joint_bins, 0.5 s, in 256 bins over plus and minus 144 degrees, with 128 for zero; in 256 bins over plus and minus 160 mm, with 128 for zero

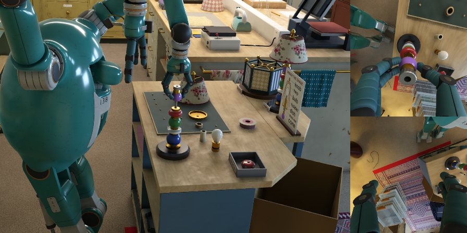R joints 11 147 14 103 -31 90 112, 308 -315 1248, 0 0 -100, 0 100 0, 126, tips 0 -75 146, 12 74 147, -12 74 147. L joints 130 53 -118 115 -61 58 94, 385 115 1011, -1 0 -100, 90 45 -1, 30, tips 0 24 145, 12 -23 146, -12 -24 146. Torso joints 487. Base. Camera 542 -1457 1651, -9 90 -42, 99 13 6

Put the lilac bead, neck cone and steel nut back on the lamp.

128 128 128 128 128 128 128 255 128 128 128 128 128 128 128 128 128 127 128 128 128 127 127 128 32 128 128 128 128 128 128 128 128 128 128 128 128 128
